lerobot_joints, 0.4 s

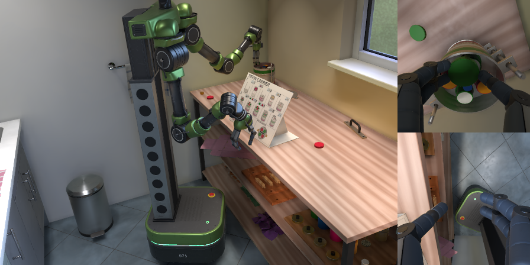R joints 31 -3 135 38 -108 135, 395 -336 901, -1 0 -100, -83 -56 1, 48, tips 0 -33 146, 12 32 146, -12 32 147. L joints 50 41 80 -20 -87 -153, 472 736 962, -1 -1 -100, 15 99 -2, 40, tips 0 30 145, 12 -27 147, -12 -27 147. Torso joints 559. Base. Camera 452 -1870 1762, -15 88 -45, 99 12 -9
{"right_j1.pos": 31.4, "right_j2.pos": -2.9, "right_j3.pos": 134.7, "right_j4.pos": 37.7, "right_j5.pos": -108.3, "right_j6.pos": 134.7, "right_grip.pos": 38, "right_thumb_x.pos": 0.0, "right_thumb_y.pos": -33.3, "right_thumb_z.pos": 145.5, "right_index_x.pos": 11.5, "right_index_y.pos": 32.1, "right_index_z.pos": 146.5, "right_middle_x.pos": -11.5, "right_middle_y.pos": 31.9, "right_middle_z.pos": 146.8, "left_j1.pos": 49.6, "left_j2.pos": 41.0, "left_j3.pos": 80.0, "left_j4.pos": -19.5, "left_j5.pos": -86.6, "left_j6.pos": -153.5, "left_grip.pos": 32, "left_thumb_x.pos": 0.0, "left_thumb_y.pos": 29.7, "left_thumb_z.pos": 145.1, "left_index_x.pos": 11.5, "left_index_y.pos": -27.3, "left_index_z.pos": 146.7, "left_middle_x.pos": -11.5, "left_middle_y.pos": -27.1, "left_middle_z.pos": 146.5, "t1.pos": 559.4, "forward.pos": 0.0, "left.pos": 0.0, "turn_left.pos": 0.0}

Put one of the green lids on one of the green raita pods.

{"right_j1.pos": 31.4, "right_j2.pos": -2.9, "right_j3.pos": 134.7, "right_j4.pos": 37.7, "right_j5.pos": -108.3, "right_j6.pos": 134.7, "right_grip.pos": 39, "right_thumb_x.pos": 0.0, "right_thumb_y.pos": -33.5, "right_thumb_z.pos": 145.6, "right_index_x.pos": 11.5, "right_index_y.pos": 32.3, "right_index_z.pos": 146.5, "right_middle_x.pos": -11.5, "right_middle_y.pos": 32.0, "right_middle_z.pos": 146.8, "left_j1.pos": 49.9, "left_j2.pos": 42.2, "left_j3.pos": 74.6, "left_j4.pos": -19.1, "left_j5.pos": -81.6, "left_j6.pos": -152.6, "left_grip.pos": 20, "left_thumb_x.pos": 0.0, "left_thumb_y.pos": 19.2, "left_thumb_z.pos": 142.9, "left_index_x.pos": 11.5, "left_index_y.pos": -18.7, "left_index_z.pos": 144.7, "left_middle_x.pos": -11.5, "left_middle_y.pos": -19.0, "left_middle_z.pos": 144.5, "t1.pos": 559.4, "forward.pos": 0.0, "left.pos": 0.0, "turn_left.pos": 0.0}
